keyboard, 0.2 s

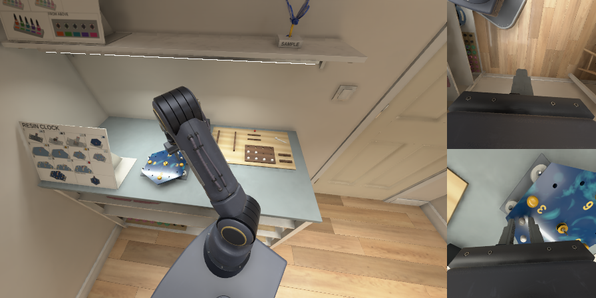R -228 630 502, 0 100 0, -77 0 -64, 26. L -386 434 -267, 0 100 1, -13 0 -99, 0. Base. Head -54 49. Camera 686, 0 75 66, 100 0 0

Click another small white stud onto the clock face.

R> d12 r14 w1 e1
